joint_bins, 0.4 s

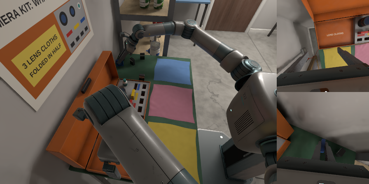R joints 104 50 -99 77 -89 59 -168, 825 -389 853, 55 16 -82, 27 -96 0, 15. L joints 130 37 -110 81 -60 101 -139, 622 282 1019, 0 0 -100, 0 -100 0, 128. Torso joints 462. Base. Camera 535 423 1503, 12 -64 -76, -99 -16 -2

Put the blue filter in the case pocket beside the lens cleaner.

144 129 126 133 132 140 135 26 128 128 128 128 128 128 128 255 128 128 128 128
